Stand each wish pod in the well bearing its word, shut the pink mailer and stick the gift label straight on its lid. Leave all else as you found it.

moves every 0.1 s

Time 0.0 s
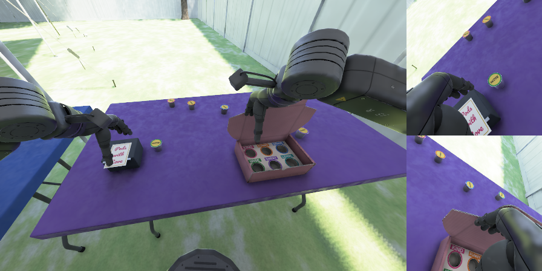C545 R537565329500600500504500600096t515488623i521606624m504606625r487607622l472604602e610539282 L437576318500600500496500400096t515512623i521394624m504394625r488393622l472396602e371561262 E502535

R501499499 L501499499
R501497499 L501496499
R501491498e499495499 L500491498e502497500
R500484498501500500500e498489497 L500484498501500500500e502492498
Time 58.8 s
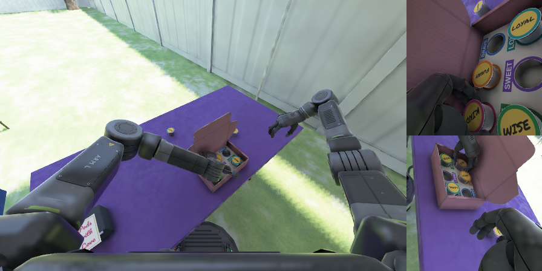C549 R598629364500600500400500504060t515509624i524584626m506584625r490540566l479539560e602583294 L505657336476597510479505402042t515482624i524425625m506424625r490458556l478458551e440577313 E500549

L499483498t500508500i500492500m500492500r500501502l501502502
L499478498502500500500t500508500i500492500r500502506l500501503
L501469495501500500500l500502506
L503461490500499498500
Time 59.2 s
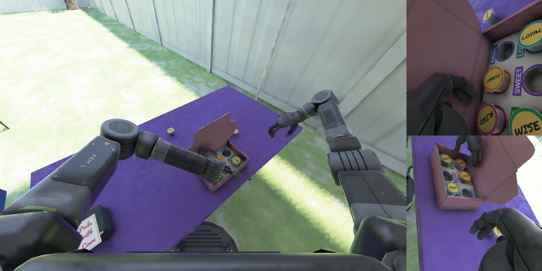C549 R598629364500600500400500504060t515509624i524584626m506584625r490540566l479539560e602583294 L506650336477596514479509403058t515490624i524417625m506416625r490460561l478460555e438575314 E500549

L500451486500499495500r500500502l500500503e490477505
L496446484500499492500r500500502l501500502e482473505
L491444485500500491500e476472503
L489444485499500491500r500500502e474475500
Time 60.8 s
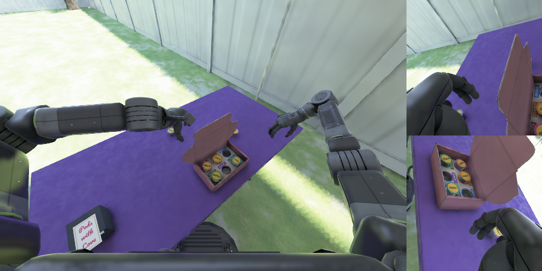C549 R598629364500600500400500504060t515509624i524584625m506584625r490540566l479539560e602584294 L481596341516598509481512403060t515491624i524416625m506416625r490460566l478461559e390553297 E500549

L476533540498496495500
L476534540498495495500
L476534539498493496500e500514498
L476534539498492496500e503512501
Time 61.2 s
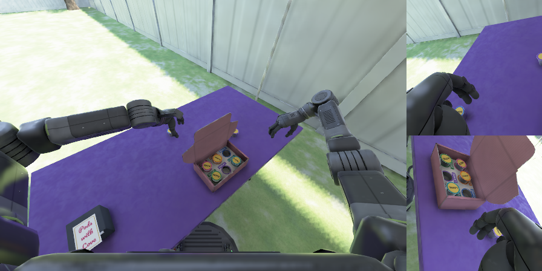C549 R598629364500600500400500504060t515509624i524584625m506584625r490540566l479539560e602584294 L473608355522597507487510401060t515491624i524416625m506416625r490460566l478461559e387560294 E500549

L477534539498491496500
L477533539497491496500
L477534539497491496500
L477533540498491497500
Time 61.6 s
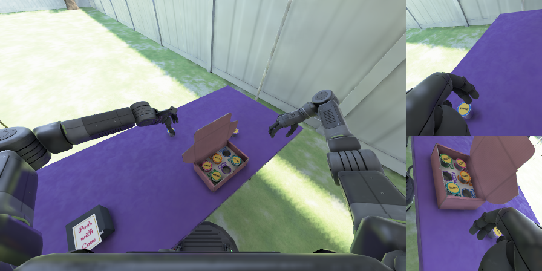C549 R598629364500600500400500504060t515509624i524584626m506584625r490540566l479539560e602584294 L463623373527596505501505400060t515491624i524416625m506416625r490460566l478461559e390566295 E500549

L478533540498490498500
L478533539498490498500e522513514
L478534539498491497500e525513515
L478533539499492498500e529514516
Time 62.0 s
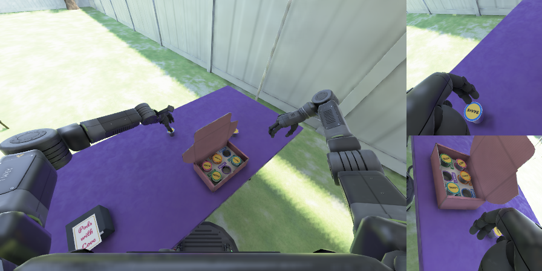C549 R598629364500600500400500504060t515509624i524584625m506584625r490540566l479539560e602584294 L455635387529596505512502401060t515491624i524416625m506416625r490460566l478461559e398571300 E500549

L479531537499494499500
L482527533499495499500
L489516521500497499500
L496506508
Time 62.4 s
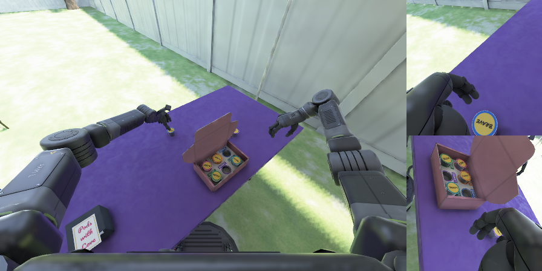C549 R598629364500600500400500504060t515509624i524584625m506584625r490540566l479539560e602584293 L447647402530595506520499402060t515491624i524416625m506416625r490460566l478461559e410576305 E500549

hold
hold
hold
hold
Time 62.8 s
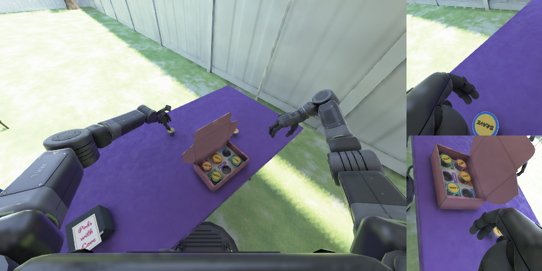C549 R598628364500600500400500504060t515509624i524584625m506584625r490540566l479539560e603584294 L447648403530595506520500402060t515491624i524416625m506416625r490460566l478461559e410577305 E500549

hold
L501499499
hold
hold
hold
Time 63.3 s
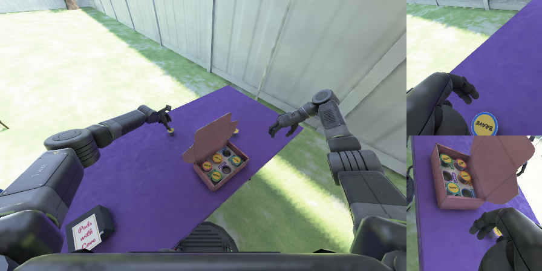C549 R598628364500600500400500504060t515509624i524584625m506584625r490540566l479539560e602584294 L447648403530595506520500402060t515491624i524416625m506416625r490460566l478461559e410577305 E500549

L499511499t500503500i500496500m500496500
L499524499
L500530499
L500525499
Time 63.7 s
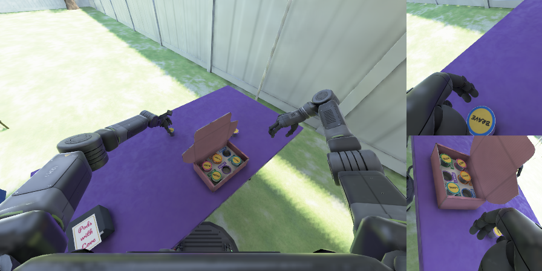C549 R598628364500600500400500504060t515509624i524584625m506584625r490540566l479539560e602584294 L447655403530595506520500402066t515493624i524413625m507412625r490460566l478461559e414581305 E500549

L500518499
L499513498
L500507498
hold
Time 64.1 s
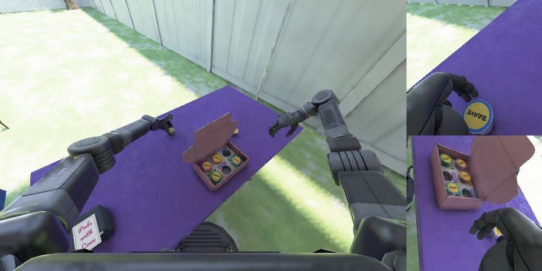C549 R598628364500600500400500504060t515509624i524584625m506584625r490540566l479539560e602584294 L447662403530595506520500402066t515494624i524412625m507412625r490460566l478461559e418585305 E500549

hold
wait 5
Lt500494500i500506500m500506500
L499499498t500488500i500512500m500511500
L499500498t500488500i500512500m500512500
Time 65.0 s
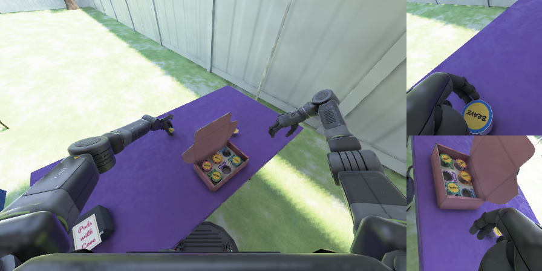C549 R598628364500600500400500504060t515509624i524584626m506584625r490540566l479539560e602584294 L447661403530595506520500402055t515488624i524418625m506418625r490460566l478461559e419585305 E500549

Lt500489500i500511500m500512500
L500500499t500499500i499501500m500501500
L500499499t500495499i499502499m500501499r500500498l501500498
L500494499t501493499i499503500r500500497
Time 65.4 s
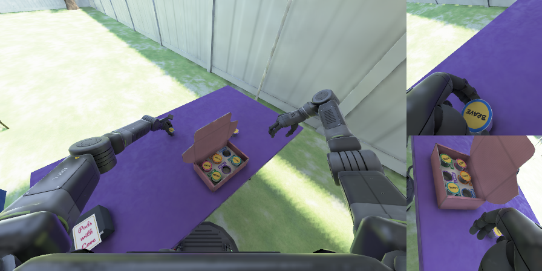C549 R598628364500600500400500504060t515509624i524584625m506584625r490540566l479539560e602584294 L447662403530595506520500402040t515481624i523425625m507425625r490460565l479461558e419585305 E500549

L499486498t501492499i500505500m500504499l501499497
L499480498i500506499m500504499r500500497
L499477498t500493499i500507499m500505499r500500497l501500498e487485501
L499475498l500500498
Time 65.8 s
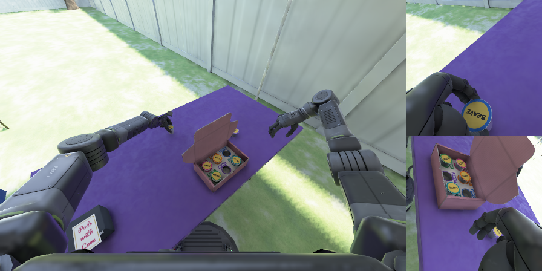C549 R598628364500600500400500504060t515509624i524584625m506584625r490540566l479539560e602584294 L447656402530595506520500402039t515480624i524426625m507427625r490460562l479460556e415582305 E500549

L499472499t500492499r500500497l500500498
L500481498l500500498
hold
Lt501492499r500499498l500499498
hold
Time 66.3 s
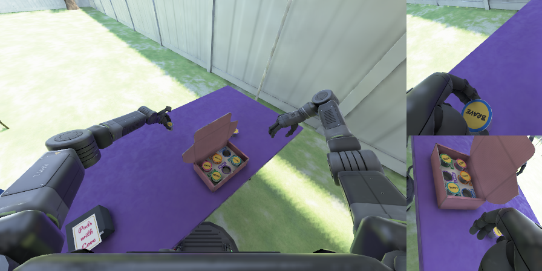C549 R598629364500600500400500504060t515509624i524584625m506584625r490540566l479539560e602584294 L447649402530595506520500402038t515480624i524427625m507427625r490460558l478460553e411577305 E500549

hold
Li499505499r500499499l500499499 B500498502
B499492507
B498484515
Lr500499499 B498475524
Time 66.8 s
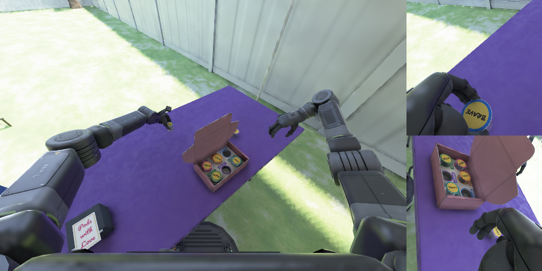C549 R599628364500600500400500504060t515509624i524584625m506584625r490540566l479539560e604584293 L448649402531595506520500402038t515480624i524427625m507427625r490458557l478458551e412577305 E500549

B497466532
B497459539
B496453545
B496448550
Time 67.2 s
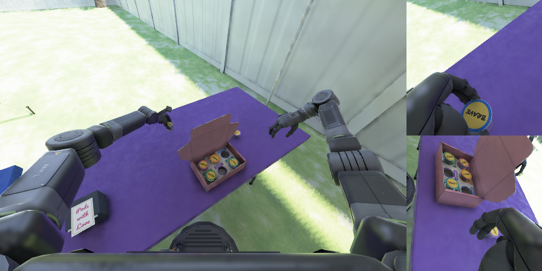C549 R598629364500600500400500504060t515509624i524584626m506584625r490540566l479539560e603584294 L447649403530595506520500402038t515480624i524427625m507427625r490458556l478458551e411577305 E500549

B496443554
B496439558
B496438560
B497437560
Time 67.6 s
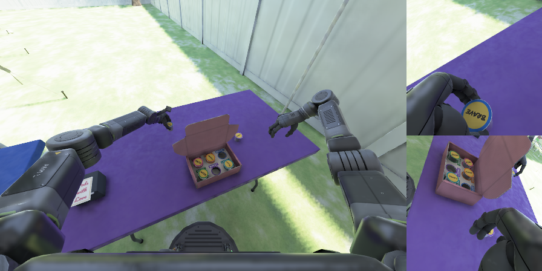C549 R598629364500600500400500504060t515509624i524584625m506584625r490540566l479539560e602584294 L447649403530595506520500402038t515480624i524427625m507427625r490458556l478458551e411577306 E500549

L499499500 B497437561
B496439559
B496441557
B496445552
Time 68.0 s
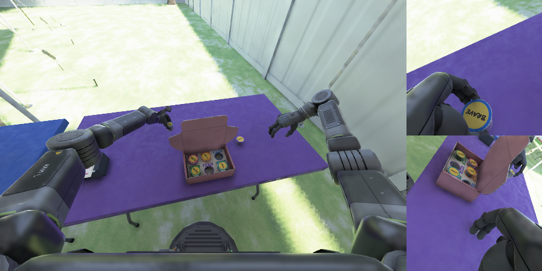C549 R598629364500600500400500504060t515509624i524584625m506584625r490540566l479539560e602584294 L447649403530595506520500402038t515480624i524427625m507427625r490458556l478458551e411577306 E500549

B496451547
B497457542
B497463535
B497471528
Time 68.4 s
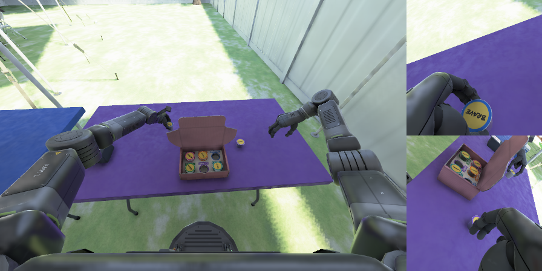C549 R597629364500600500400500504060t515509624i524584625m506584625r490540566l479539560e601584294 L446649403530595506520500402038t515480624i524427625m507427625r490458556l478458551e410578306 E500549

B498479520
B499488512
hold
Lt502492499m499503500r499499500
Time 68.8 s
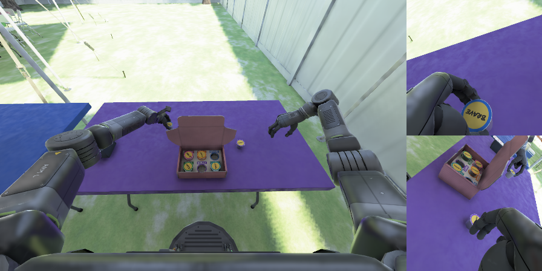C549 R597629364500600500400500504060t515509624i524584626m506584625r490540566l479539560e601584294 L446649403530595506520500402038t515480624i524427625m507427625r490458556l478458551e410577305 E500549

hold
hold
hold
hold
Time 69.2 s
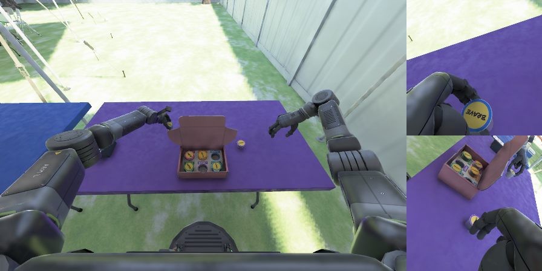C549 R598629364500600500400500504060t515509624i524584625m506584625r490540566l479539560e603584294 L447649403530595506520500402038t516480624i524427625m506427625r489457556l478458551e411577305 E500549

hold
hold
hold
R488504503499507501500t500497500i500504500m500504500 L497495483500498500500
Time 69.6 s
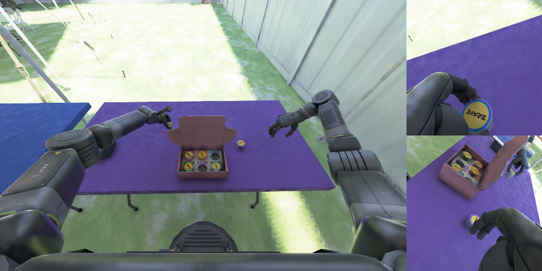C549 R598629364500600500400500504060t515509624i524584626m506584625r490540566l479539560e602584294 L447649402530595506520500402038t516480624i524427625m506427625r489457556l478458551e411577305 E500549

R477509506497515502500 L494492466500497500500
R470512508496519502500t500497500 L490488451500495500500
R471511508496519502500 L490488446500495500500t500492499
R471512509496519502500 L491487444500494499500
